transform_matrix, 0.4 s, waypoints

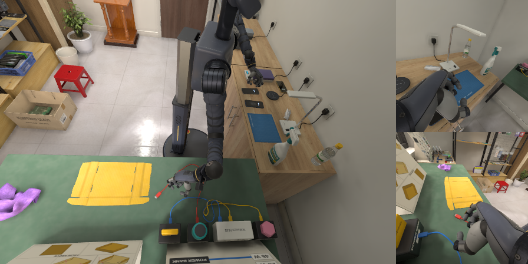R 36 -628 98, -12 -47 -87, -97 25 0, 17, tips 17 24 107, 17 69 108, 6 43 74, -10 40 66, -22 39 60. L 327 180 160, -9 -76 -64, -99 11 0, 13, tips 18 -27 106, 17 -67 107, 6 -44 74, -10 -40 66, -21 -39 60. Base. Camera 86 -864 917, -3 59 -81, 96 23 13
right matrix: -0.220 -0.968 -0.125 0.036 -0.844 0.253 -0.472 -0.628 0.489 0.001 -0.872 0.098; gripper: 0.017; thumb: 0.017 0.024 0.107; index: 0.017 0.069 0.108; middle: 0.006 0.043 0.074; ring: -0.010 0.040 0.066; little: -0.022 0.039 0.060
left matrix: -0.071 -0.994 -0.086 0.327 -0.636 0.112 -0.763 0.180 0.768 0.000 -0.640 0.160; gripper: 0.013; thumb: 0.018 -0.027 0.106; index: 0.017 -0.067 0.107; middle: 0.006 -0.044 0.074; ring: -0.010 -0.040 0.066; little: -0.021 -0.039 0.060
base: 0.000 0.000 0.000

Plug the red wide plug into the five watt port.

right matrix: -0.318 -0.933 -0.171 -0.028 -0.828 0.361 -0.429 -0.616 0.461 0.005 -0.887 0.054; index: 0.016 0.069 0.108; ring: -0.010 0.041 0.066; little: -0.021 0.039 0.060
left matrix: -0.072 -0.994 -0.086 0.327 -0.637 0.112 -0.763 0.179 0.768 0.000 -0.641 0.160; thumb: 0.017 -0.027 0.106; middle: 0.006 -0.044 0.075; ring: -0.010 -0.041 0.065; little: -0.021 -0.039 0.059
